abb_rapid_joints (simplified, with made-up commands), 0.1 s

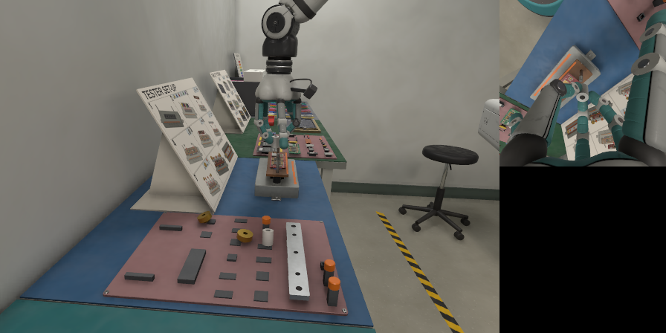R joints -1 30 103 0 47 -8, 592 7 142, 0 -1 -100, 99 15 0, 15, tips 0 -15 147, 112 -36 130, 9 12 147, -10 13 149, -113 -37 129. Torso joints 694. Camera 358 720 322, 37 -87 -32, -92 -40 2
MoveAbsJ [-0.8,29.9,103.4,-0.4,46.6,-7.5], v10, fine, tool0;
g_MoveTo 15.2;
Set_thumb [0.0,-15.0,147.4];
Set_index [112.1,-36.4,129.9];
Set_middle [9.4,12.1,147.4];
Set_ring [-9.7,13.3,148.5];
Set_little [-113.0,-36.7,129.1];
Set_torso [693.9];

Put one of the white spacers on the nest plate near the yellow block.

MoveAbsJ [-2.0,28.9,106.4,-3.9,43.3,-3.7], v150, fine, tool0;
g_MoveTo 0.7;
Set_thumb [0.0,-8.1,144.1];
Set_index [112.0,-36.4,130.2];
Set_middle [6.4,8.0,144.9];
Set_ring [-6.0,7.1,145.4];
Set_little [-112.2,-36.6,129.4];
